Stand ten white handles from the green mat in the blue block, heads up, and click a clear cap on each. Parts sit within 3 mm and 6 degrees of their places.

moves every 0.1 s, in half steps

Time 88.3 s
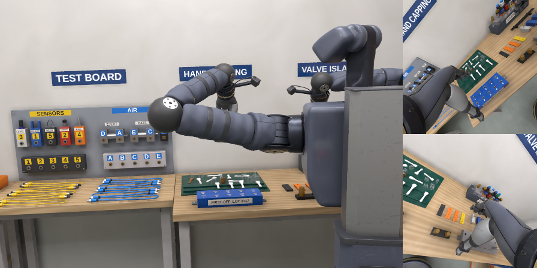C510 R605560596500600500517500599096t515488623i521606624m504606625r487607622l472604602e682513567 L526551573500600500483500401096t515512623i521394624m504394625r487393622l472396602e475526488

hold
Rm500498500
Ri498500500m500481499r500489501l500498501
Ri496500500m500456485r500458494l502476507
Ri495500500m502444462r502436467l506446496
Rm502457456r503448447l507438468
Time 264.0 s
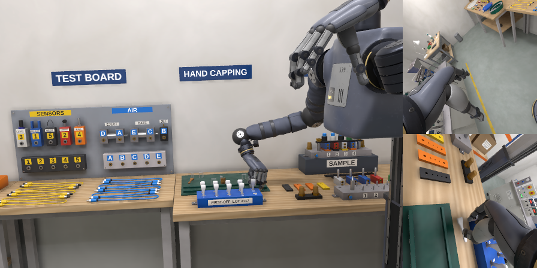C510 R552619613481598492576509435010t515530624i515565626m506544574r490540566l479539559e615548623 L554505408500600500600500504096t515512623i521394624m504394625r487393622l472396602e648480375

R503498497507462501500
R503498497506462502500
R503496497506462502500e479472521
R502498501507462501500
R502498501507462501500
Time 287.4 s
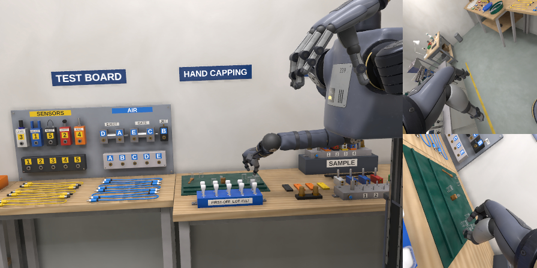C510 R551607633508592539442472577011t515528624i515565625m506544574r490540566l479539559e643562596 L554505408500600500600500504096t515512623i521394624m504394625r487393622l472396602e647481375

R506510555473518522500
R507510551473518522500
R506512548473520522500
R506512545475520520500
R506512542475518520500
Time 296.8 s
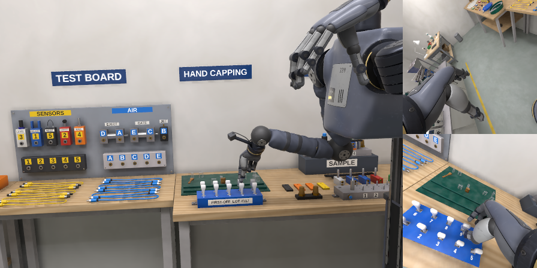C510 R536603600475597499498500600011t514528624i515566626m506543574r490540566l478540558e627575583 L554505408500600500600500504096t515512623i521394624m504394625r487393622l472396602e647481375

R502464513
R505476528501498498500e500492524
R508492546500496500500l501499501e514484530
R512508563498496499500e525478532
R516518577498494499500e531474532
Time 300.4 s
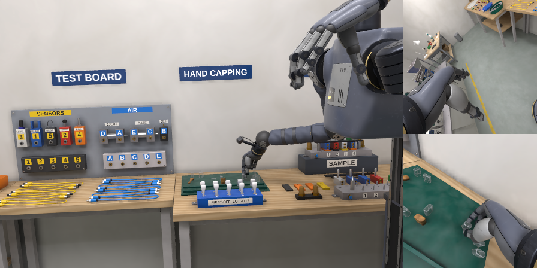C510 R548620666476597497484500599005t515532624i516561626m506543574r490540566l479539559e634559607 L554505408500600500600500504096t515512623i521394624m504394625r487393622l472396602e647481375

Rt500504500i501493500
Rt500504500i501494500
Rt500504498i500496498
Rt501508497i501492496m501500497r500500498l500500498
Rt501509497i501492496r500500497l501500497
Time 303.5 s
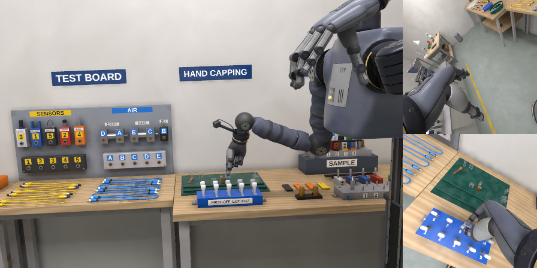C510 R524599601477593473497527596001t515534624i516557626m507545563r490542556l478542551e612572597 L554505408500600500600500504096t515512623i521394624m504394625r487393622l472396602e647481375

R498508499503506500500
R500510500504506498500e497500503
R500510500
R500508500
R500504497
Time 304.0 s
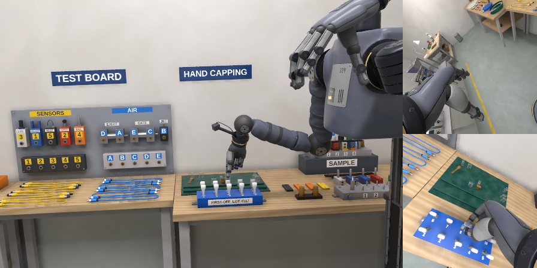C510 R523601601477594475500526597001t515534624i516557626m507545563r490542556l478542551e612572597 L554505408500600500600500504096t515512623i521394624m504394625r487393622l472396602e647481375

R501502493510500501500
R501502490526500501500
R501504490536500502500
R501506490538500501500
R499508492528500501500
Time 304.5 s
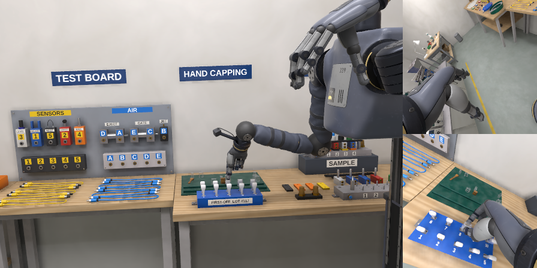C510 R524602600476597497500503600001t515534624i516557626m507545563r490542556l478542551e612573596 L554505407500600500600500504096t515512623i521394624m504394625r487393622l472396602e647481375

R500510494
R500512500
R500512500
R500512500
R500512500
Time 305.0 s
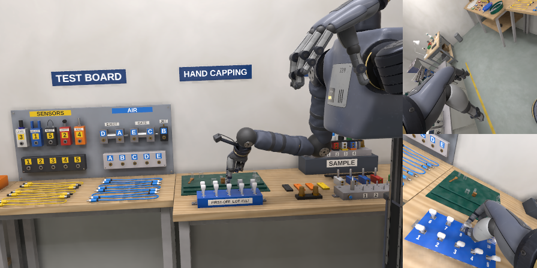C510 R523605600476597502500498600001t515534624i516557626m507545563r490542556l478542551e612573595 L554505408500600500600500504096t515512623i521394624m504394625r487393622l472396602e647481375

R500512500
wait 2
R500500500
hold
R500500500502500501500t501507498i501493498r500501500
Rt500503499i500497499
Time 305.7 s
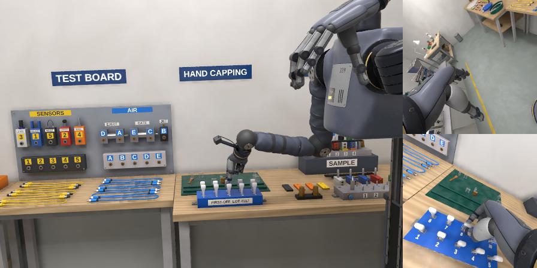C510 R523607600476597502500498600001t515534624i516557626m507545563r490542556l478542551e612573595 L554505408500600500600500504096t515512623i521394624m504394625r487393622l472396602e647481375

Rt500499500i500501500r500499500
Rt500498500i500502500r500499500
Rt500497500i500503500
Rt500496500i499504500
Rt500495500i499507500m500499504r500499502l500499503
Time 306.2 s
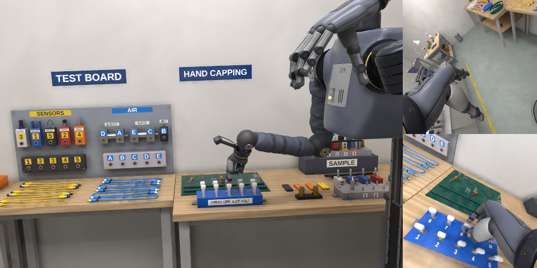C510 R523607600476597502500497600006t515531624i516560626m507545563r490542556l478542551e612573595 L554505408500600500600500504096t515512623i521394624m504394625r487393622l472396602e647481375

Rt500497500m500500504r500499506
Rm500497506l501498506
Ri500501500m500499506
Rr500500502l500500503
Rm500501504r500500502l500500502
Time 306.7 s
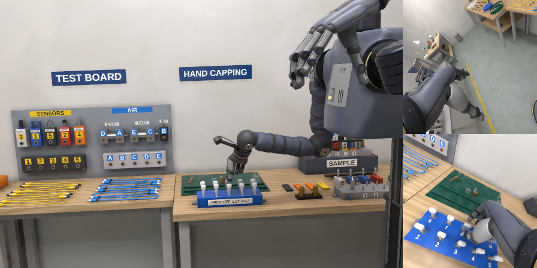C510 R523607600476597502500497600011t515528624i515566626m507543571r490540563l479539557e612573595 L554505408500600500600500504096t515512623i521394624m504394625r487393622l472396602e647481375

R500498500r500500502l500500502
R500494500r500500502
R500490500r500500502
R500476500e494496510
R499462502m499500501e490494515
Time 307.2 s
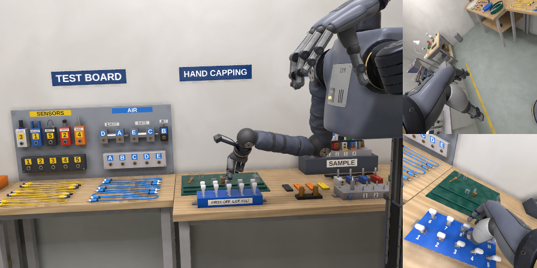C510 R523604600476597502500497600011t515528624i515566626m507543573r490540566l478539559e612573595 L554505408500600500600500504096t515512623i521394624m504394625r487393622l472396602e647481375

R497464513500498500500
R492478528498496499500
R487496546498492499500
R480508560500490500500
R478514571500488500500
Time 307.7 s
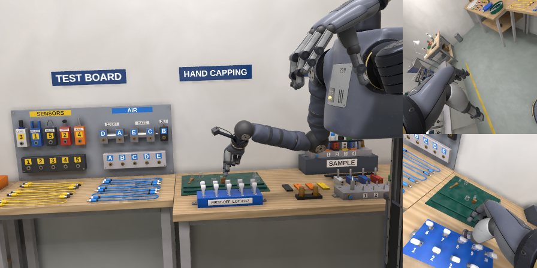C510 R521600608476597501495498600011t515528624i515566626m506543574r490540566l478539559e611570601 L554505407500600500600500504096t515512623i521394624m504394625r487393622l472396602e647481375

R475514579500488500500e503472539
R471514589499488502500e499470541
R469514595499488502500e494472537
R469512600500488500500e488472535
R467512603500490500500e481472534
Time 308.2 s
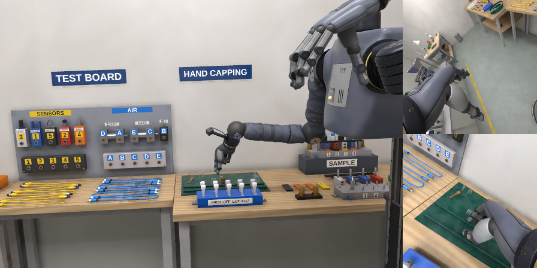C510 R513604632476597497483499599011t515528624i515566626m506543574r490540566l478539559e610563611 L554505408500600500600500504096t515512623i521394624m504394625r487393622l472396602e647481375

R465514605502490501500e477472533
R467516603502488501500
R468516602500488500500
R468516599499488502500
R470516593500488500500
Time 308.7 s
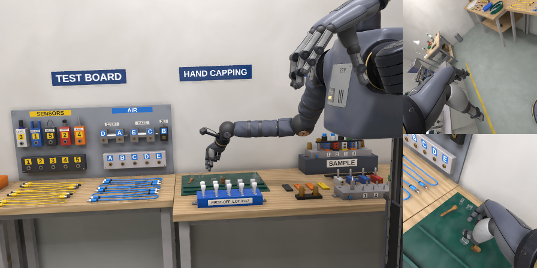C510 R504608659477597494473500596011t515528624i515566626m506543574r490540566l478539559e601556619 L554505408500600500600500504096t515512623i521394624m504394625r487393622l472396602e647481375

R471516586500488500500
R475516576502490501500
R478516565502490501500
R483518551500490500500
R487516539500492500500
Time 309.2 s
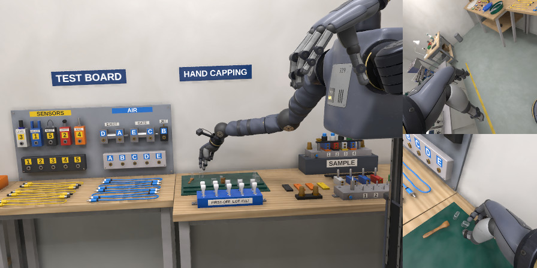C510 R498612678477597491464500593011t515528624i515566626m506543574r490540566l478539559e588550621 L554505408500600500600500504096t515512623i521394624m504394625r487393622l472396602e647481375

R492512522
hold
hold
R501498498
R501500498
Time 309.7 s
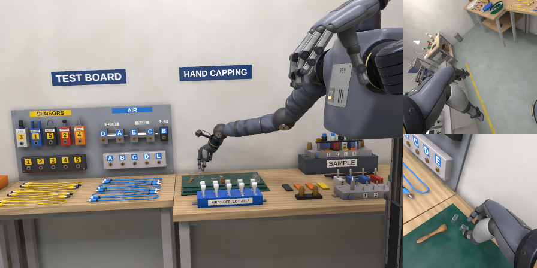C510 R497613681477597491462500593011t515528624i515566626m506543574r490540566l478539559e584550620 L554505408500600500600500504096t515512623i521394624m504394625r487393622l472396602e647481375

R500512500
R500524500501502498500
R498528499
R500526500
R500518500
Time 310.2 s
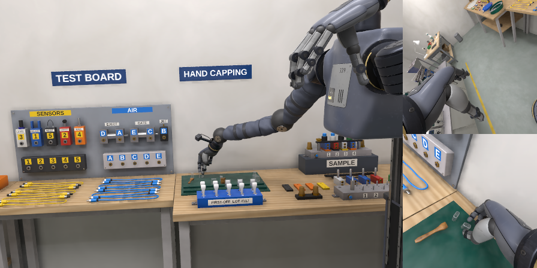C510 R497619681478597492463500593011t515528624i515566626m506543574r490540566l478539559e582551619 L554505408500600500600500504096t515512623i521394624m504394625r487393622l472396602e647481375

R500512500
hold
hold
hold
Rt500505500i500493500
hold
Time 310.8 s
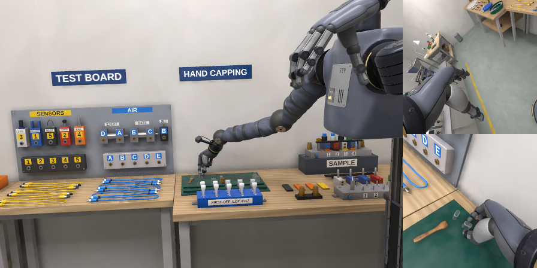C510 R497620681478597492463499593010t515529624i515565626m506543574r490540566l478539559e581551618 L554505408500600500600500504096t515512623i521394624m504394625r487393622l472396602e647481375

Rt500505500i500493500
Rt500505500i501492500
Rt500505500i501493500
Rt500501500i501495499
Rt501505498i502493497m500500499r500500499
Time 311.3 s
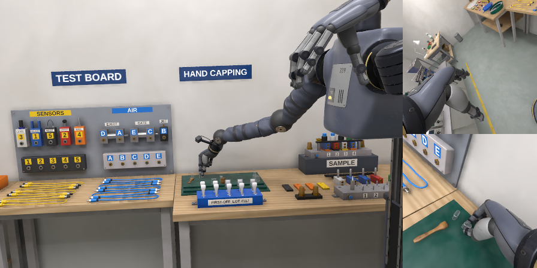C510 R497620681478597492463499593002t515533625i516557627m506543574r490540566l478539559e581551618 L554505408500600500600500504096t515512623i521394624m504394625r487393622l472396602e647481375

Rt501510497i502490496m501500497r500500497l501500497
R501494498t502512496i501493497
R501480498t501511497i500495497m500500497r500500497
R502468494499502502500m500500497r500500497l501500498
R503468481497502500500m500500497l501500498
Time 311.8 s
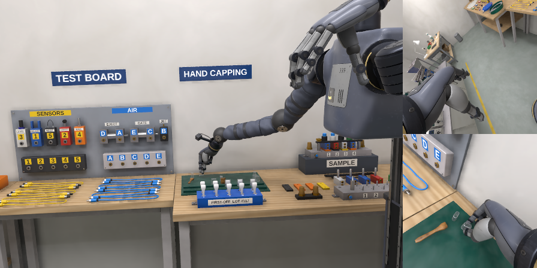C510 R497617680477597491464500593001t515533625i516555626m506543570r490540562l479540556e583551619 L554505408500600500600500504096t515512623i521394624m504394625r487393622l472396602e647481375

R506474466496504499500t502510497i502492497m500500497r500500497l500500498
R508476451493508499500e538502508
R511476438491510498500m500500497r500501497l500500498
R513476427491510498500
R515476418491510498500m500500497r500501498l500501498
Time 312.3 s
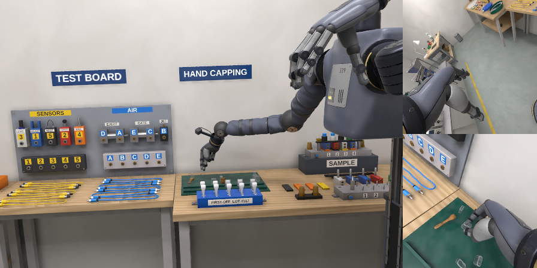C510 R499610666478597488470505595001t515534624i517557626m506544566r490541558l479540553e593552621 L554505408500600500600500504096t515512623i521394624m504394625r487393622l472396602e647481375

R516478411491510498500
R515476405491510498500m500501498r500501498l500501499
R515478400490510497500
R516478398489510498500e520516486
R518478397490508499500i501490497m500501499r499502499l500501499
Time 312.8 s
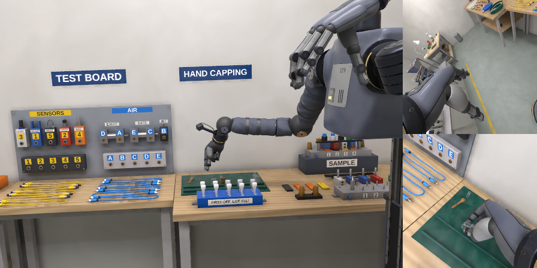C510 R504603641478596482480513597001t515534624i517557626m506545564r490542556l478541552e601557617 L554505408500600500600500504096t515512623i521394624m504394625r487393622l472396602e647481375

R518478399491508498500
R517480401490510497500
R515482405490510497500
R513486411490510497500e492522475
R511488420491510498500e490520478
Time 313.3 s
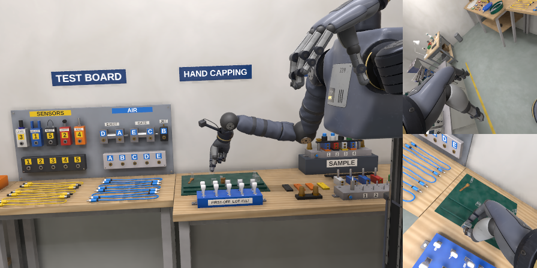C510 R509598616477595477489521597001t515534624i517556626m506545563r490543556l478542551e602563611 L554505408500600500600500504096t515512623i521394624m504394625r487393622l472396602e647481375

R510490430491508498500
R510494443491508498500
R508498454493506499500
R505504470496504499500
R502512486
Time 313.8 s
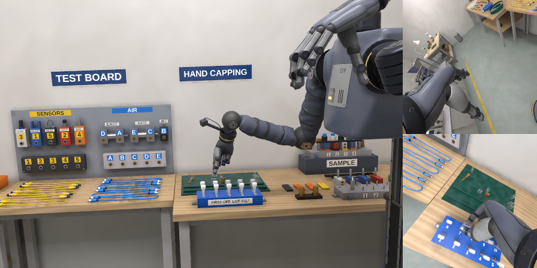C510 R511597601477593473496527596001t515534624i517556626m506545563r490543556l478542551e600568605 L554505407500600500600500504096t515512623i521394624m504394625r487393622l472396602e647481375

R500514497
hold
hold
hold
R500500500t503508498
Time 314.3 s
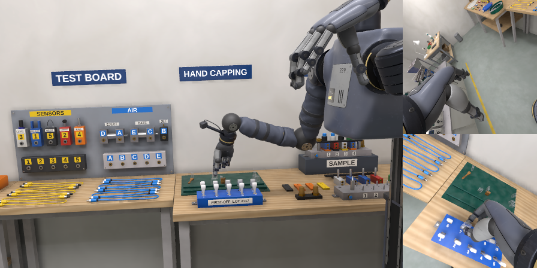C510 R511599601477593473496527596001t515534624i517556626m506545563r490543556l478542551e600568604 L554505408500600500600500504096t515512623i521394624m504394625r487393622l472396602e647481375

R500504500501508498500
R502508501504514495500
R500510500504510495500
R501510498
R500508497500502500500
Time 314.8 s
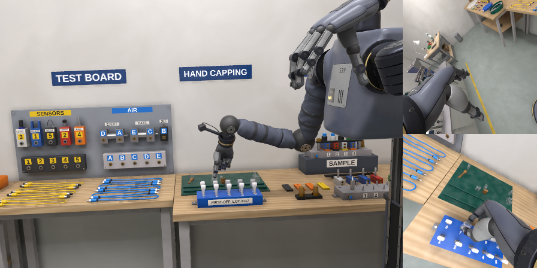C510 R511601601478595476503525597002t517534624i517556626m506545563r490543556l478542551e598569603 L554505408500600500600500504096t515512623i521394624m504394625r487393622l472396602e647481375

R500504497
R500502494513500500500
R501502490528500501500
R500504487536500502500t500509497
R502508489536500502500e489498498
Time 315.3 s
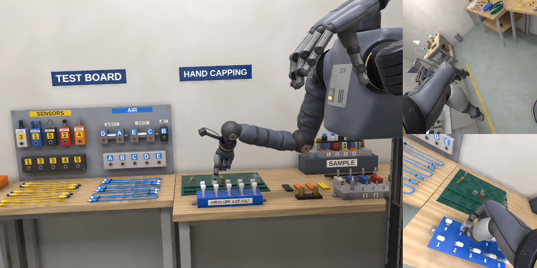C510 R511602599477597495503506600002t517534624i517556626m506545563r490543556l478542551e597570602 L554505408500600500600500504096t515512623i521394624m504394625r487393622l472396602e647481375

R501510493526500501500
R500510497
R500512500
R500512500
R500512500
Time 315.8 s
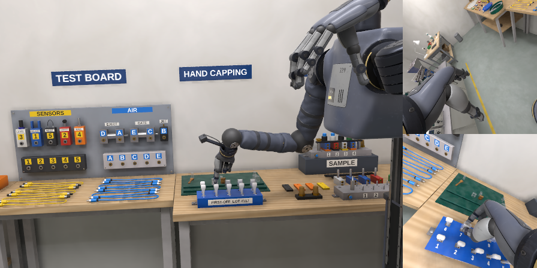C510 R511605599476597503504498600002t516534624i517556626m506545563r490543556l478542551e596570601 L554505408500600500600500504096t515512623i521394624m504394625r487393622l472396602e647481375

R498512499
R500510500
R500506500
hold
hold
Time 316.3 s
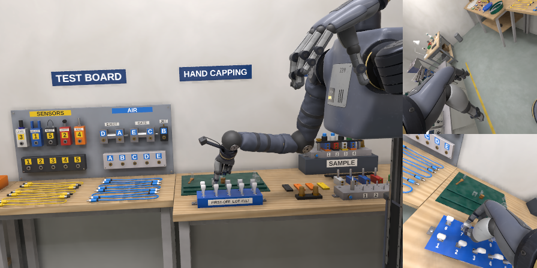C510 R511607599476597503504498600002t516534624i517556626m506545563r490543556l478542551e597570600 L554505408500600500600500504096t515512623i521394624m504394625r487393622l472396602e647481375

Rt501508498
Rt500504499i500496498
Rt500499500i500501500
Rt500499500i500502500
Rt500497500i500503500
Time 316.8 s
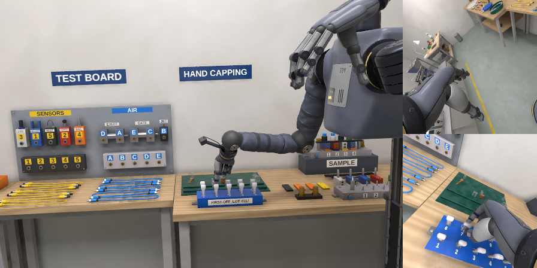C510 R511607599476597503503498600004t516532624i517558626m506545563r490543556l478542551e597570600 L554505408500600500600500504096t515512623i521394624m504394625r487393622l472396602e647481375

Rt500496500i500504500
Rt500493500i499508500m500499503r500498502l500499502
Rt500496500r500499504l500499503
Rt499500500i499504499m500499507r500498507l501498506
Rm500500504l501499504
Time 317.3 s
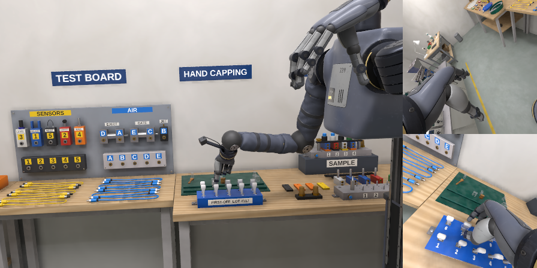C510 R511607599476597503503498600012t516527624i516566626m506544568r490541561l478540555e597570600 L554505408500600500600500504096t515512623i521394624m504394625r487393622l472396602e647481375

Rt499501500r500500504l500500503
Rm500499504r500500502l500500502
R500498500r500500502
R500496500m500499504
R500492500r500500502l501500501
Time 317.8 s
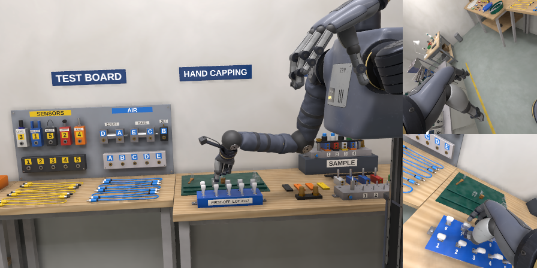C510 R511606599476597503503498600011t515528624i516566625m507543573r490541564l478540558e597570600 L554505408500600500600500504096t515512623i521394624m504394625r487393622l472396602e647481375

R500480500m500501502
R500464500r500499501
R500462513l500499501
R500474531
R500496555500498500500e515480531
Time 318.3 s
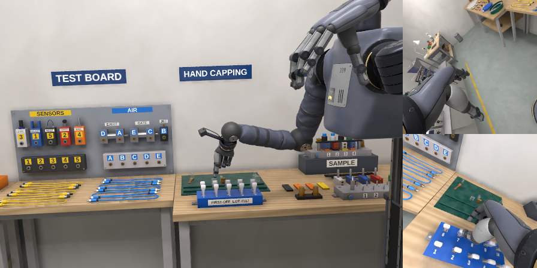C510 R511599603476597503503498600012t515528624i516566625m507544574r490540566l478539559e596569603 L554505407500600500600500504096t515512623i521394624m504394625r487393622l472396602e647481375

R501516575e524476536
R501526593l501500500e528474538
R501526603499500502500e527474536
R501526609499498502500e524472534
R501526609e519472530
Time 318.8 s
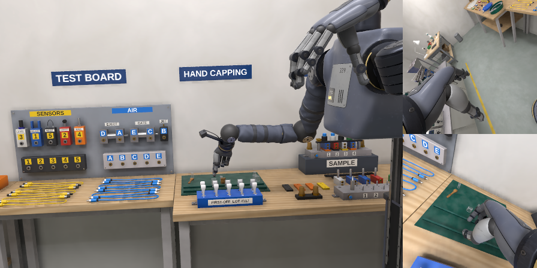C510 R511606629476597501502499600012t515528624i516566625m507544574r490540566l479539559e602562612 L554505408500600500600500504096t515512623i521394624m504394625r487393622l472396602e647481375

R501526603e512476526
R502528596499500502500e506480521
R502528581
R500528561500498500500
R500520537
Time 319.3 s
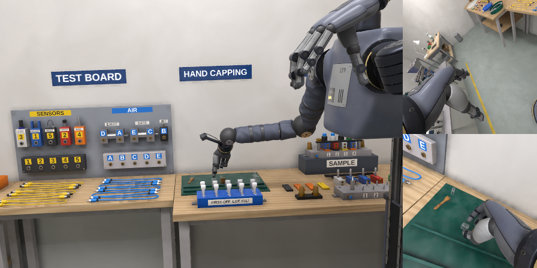C510 R511613651476597500501500600012t515528624i516566625m507544575r490540566l479539559e603557617 L554505408500600500600500504096t515512623i521394624m504394625r487393622l472396602e647481375

R501508514
hold
R501500498
hold
hold
R500512500498502499500
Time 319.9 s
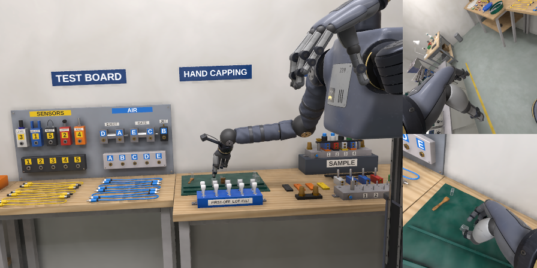C510 R511614651476597501501500600012t515528624i516566625m507544575r490540566l479539559e603557617 L554505408500600500600500504096t515512623i521394624m504394625r487393622l472396602e647481375

R500524500
R500528500
R500524500
R500518500
R500512500
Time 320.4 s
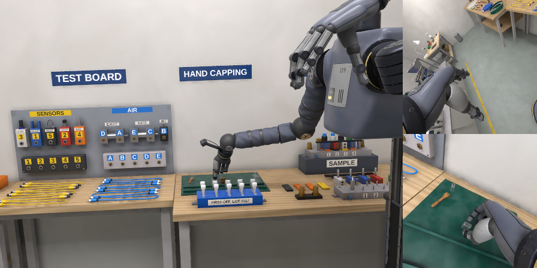C510 R511620651476597500502500600012t515528624i516566625m507544575r490540566l479539559e602559615 L554505408500600500600500504096t515512623i521394624m504394625r487393622l472396602e647481375

hold
hold
hold
Rt500505500i500496500
hold
Ri500496500
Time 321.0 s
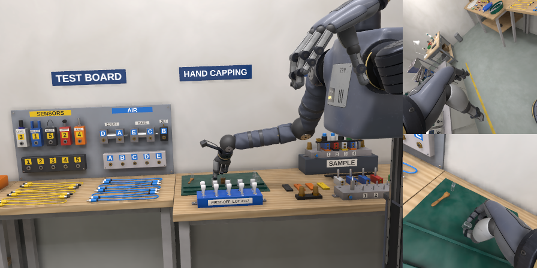C510 R511620651476597500501500600006t515532624i516563625m507544575r490540566l479539559e602559615 L554505408500600500600500504096t515512623i521394624m504394625r487393622l472396602e647481375

Rt500504500i500496500
Rt500504500i500496500
Rt500504500i500496500
Rt500504500i501495500
Rt500503499i501496499m500500499
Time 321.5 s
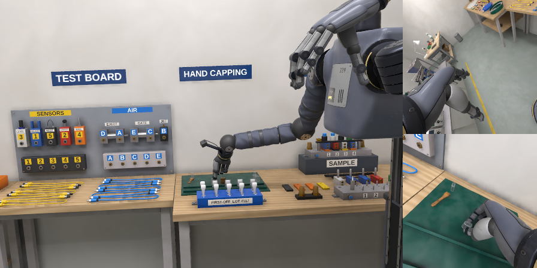C510 R511620651476597500502500600001t515535625i516559626m507544575r490540566l479539559e602559615 L554505408500600500600500504096t515512623i521394624m504394625r487393622l472396602e647481375

Rt500507497i501493497m500500497r500500497l500501498
Rt501508497i501492497l501500497
R500492500t501510497i501491497m500500497
R500478500m500500497r500500497l501501498
R499468492m500500497l501500498
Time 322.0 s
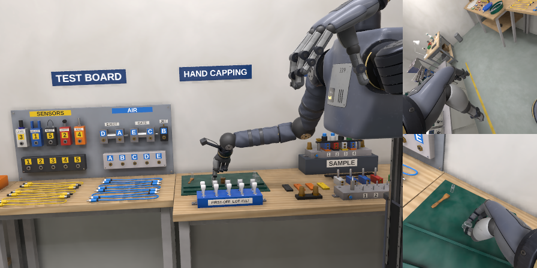C510 R511617651476597500502500600000t515536624i516558625m507544570r490540562l479540556e602559615 L554505408500600500600500504096t515512623i521394624m504394625r487393622l472396602e647481375

R501466477497500500500m500500497r500500497l500500498
R500468460493498499500m500500497r500500497l500500498e508494507
R499470446490498499500e506496505
R500472432489498501500m500500497r500501497l500501498e504502498
R500470421489498501500
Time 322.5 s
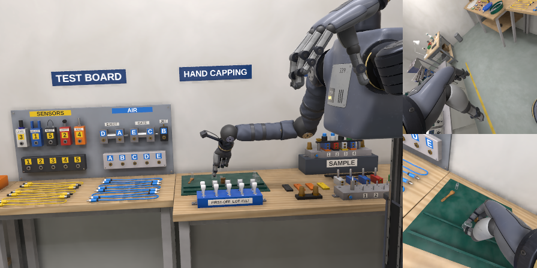C510 R511609638476597493500507600000t515536624i516558625m507544566r490540558l478540553e604558616 L554505408500600500600500504096t515512623i521394624m504394625r487393622l472396602e647481375

R499470412489498498500m500500497l500501498
R499470407489498498500
R499472407489498501500m500501498r500501499l500501499e490516484
R500472405489498501500e487516481
R499470407487496500500e481518479
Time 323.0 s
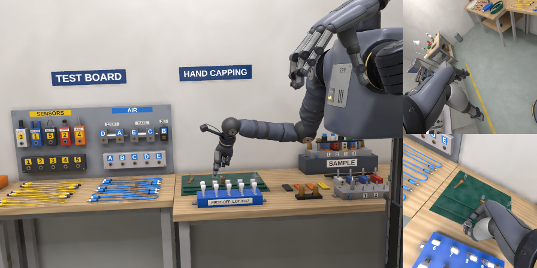C510 R511601612476596483499517599001t515536624i516558625m507545563r490542557l478541551e602562612 L554505408500600500600500504096t515512623i521394624m504394625r487393622l472396602e647481375

R499470409487496500500r500501499e478520476
R499478418490498499500e478518476
R500490426490498499500
R498496441490498499500
R499500455490498499500
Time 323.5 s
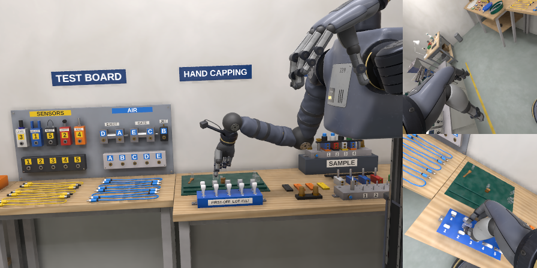C510 R511597593477594474497526597001t515536624i516558625m507545563r490542556l478541551e598567605 L554505407500600500600500504096t515512623i521394624m504394625r487393622l472396602e647481375

R499504470
R500512487
R500514497
hold
hold
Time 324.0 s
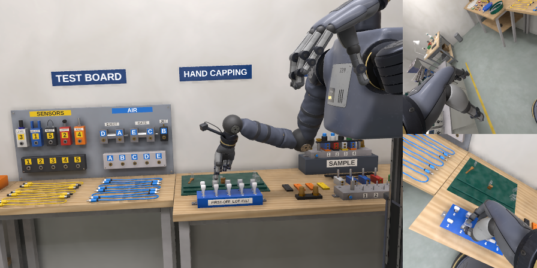C510 R511599590477593472496528596001t515536624i516558625m507545563r490542556l478541551e597569603 L554505408500600500600500504096t515512623i521394624m504394625r487393622l472396602e647481375

hold
R502502501
R503504500500502500500
R503506500
R500508500501502498500
R498508499
